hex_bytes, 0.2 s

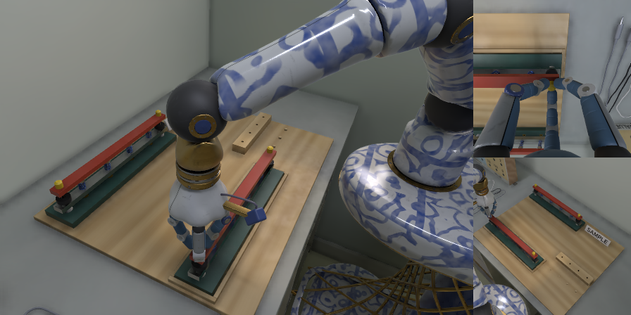R -33 455 354, 0 100 0, -83 0 -56, 10, tips 0 -13 146, 11 5 146, -12 7 147. Base. Camera 564, 4 61 79, 100 -6 0

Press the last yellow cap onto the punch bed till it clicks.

800800800800800800FFF8008937B274879E77F8BD78F77B800800800
